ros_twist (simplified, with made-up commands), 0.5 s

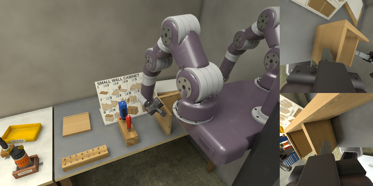R 427 -161 954, 20 53 -82, -16 -81 -56, 0. L 435 101 955, 31 -55 -77, 0 -81 58, 0. Base. Camera -281 509 1659, 76 -30 -57, -38 -93 -2

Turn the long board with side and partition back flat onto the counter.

right_twist: {linear: {x: 0.003, y: 0.072, z: -0.002}, angular: {x: 0.00, y: 0.00, z: 0.00}}
right_gripper: {position: 0.000}
left_twist: {linear: {x: 0.000, y: -0.032, z: -0.002}, angular: {x: 0.00, y: 0.00, z: 0.00}}
left_gripper: {position: 0.000}
cmd_vel: {linear: {x: 0.000, y: 0.000}, angular: {z: 0.000}}
